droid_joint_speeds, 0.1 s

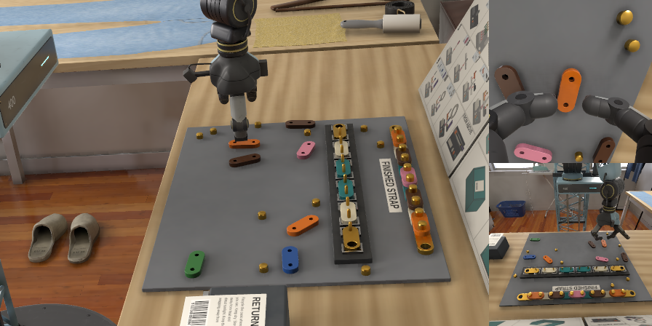R joints 2 40 23 125 -33 20 -49, 548 174 805, -1 7 -100, -10 99 7, 26, tips 0 -26 157, 30 125 157, 0 23 161, -30 125 157. Torso joints 496. Camera 714 -1305 1512, -10 88 -47, 99 6 -9

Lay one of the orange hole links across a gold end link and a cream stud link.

[-0.03, 0.04, -0.04, -0.01, -0.02, -0.03, 0.01, 0.83, 0.000, 0.000, 0.000, 0.000, 0.000, 0.000, 0.000, 0.000, 0.000, 0.000, 0.000, 0.000, -0.001]
